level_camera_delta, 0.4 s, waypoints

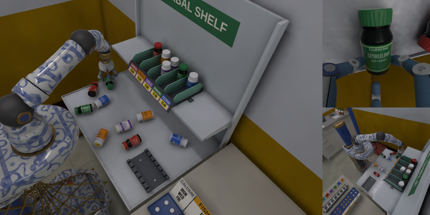R -281 954 1066, -6 98 20, -97 -11 23, 57, tips 0 -32 146, 32 18 148, -35 20 147. Base. Camera 1728, 4 76 65, 100 -5 0

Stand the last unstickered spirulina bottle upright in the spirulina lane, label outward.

R500500500500500500511t500493500i504502499m496502500 B500500500
